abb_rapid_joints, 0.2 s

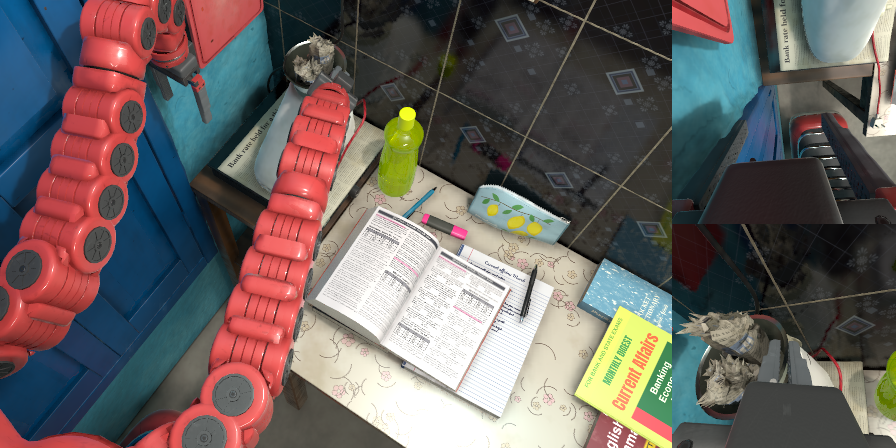R joints 14 30 -17 1 6 -12 23, 906 42 303, 77 35 -54, 10 -89 -44, 7. L joints -32 36 24 5 -14 -40 -21, 676 224 330, 0 0 -100, 0 -100 0, 80. Torso joints 684. Camera 255 -371 1250, 36 23 -90, 55 -83 1
T_ROB_R: MoveAbsJ [14.1,29.8,-17.0,1.0,6.5,-12.0,23.4], vmax, fine, tool0;
T_ROB_R: g_MoveTo 7.5;
T_ROB_L: MoveAbsJ [-32.1,35.6,23.8,4.5,-14.2,-39.6,-21.2], vmax, fine, tool0;
T_ROB_L: g_MoveTo 80.0;
Set_torso [684.3];

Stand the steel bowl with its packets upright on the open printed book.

T_ROB_R: MoveAbsJ [17.3,28.2,-18.8,3.9,5.2,-14.4,25.3], vmax, fine, tool0;
T_ROB_R: g_MoveTo 0.0;
T_ROB_L: MoveAbsJ [-32.3,35.6,23.9,4.6,-14.1,-39.7,-21.3], vmax, fine, tool0;
